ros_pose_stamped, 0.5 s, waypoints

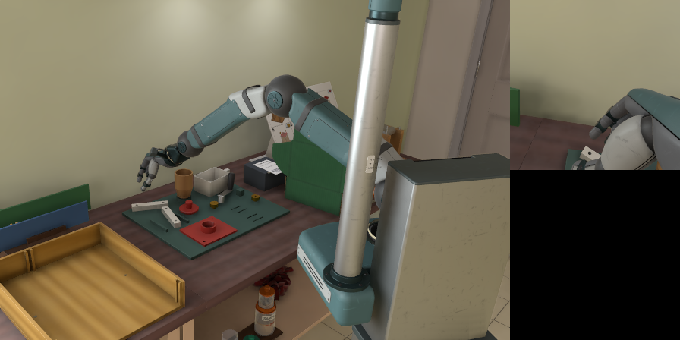R 648 505 944, 3 48 -88, 98 17 12, 20, tips 15 22 125, 15 71 126, 6 43 74. Base. Camera -784 587 1613, 88 -27 -40, -27 -96 5
pose: {position: {x: 0.6478, y: 0.5054, z: 0.9438}, orientation: {x: -0.614, y: -0.749, z: -0.199, w: 0.146}}
gripper: {position: 0.0204}
thumb: {thumb_x: 0.0151, thumb_y: 0.0221, thumb_z: 0.1246}
index: {index_x: 0.0149, index_y: 0.0715, index_z: 0.1256}
middle: {middle_x: 0.0060, middle_y: 0.0434, middle_z: 0.0743}
base: {forward: 0.0000, left: 0.0000, turn_left: 0.000}

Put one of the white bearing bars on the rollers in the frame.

pose: {position: {x: 0.7287, y: 0.4743, z: 0.8711}, orientation: {x: -0.679, y: -0.692, z: -0.171, w: 0.173}}
gripper: {position: 0.0208}
thumb: {thumb_x: 0.0155, thumb_y: 0.0219, thumb_z: 0.1247}
index: {index_x: 0.0147, index_y: 0.0722, index_z: 0.1257}
middle: {middle_x: 0.0059, middle_y: 0.0434, middle_z: 0.0745}
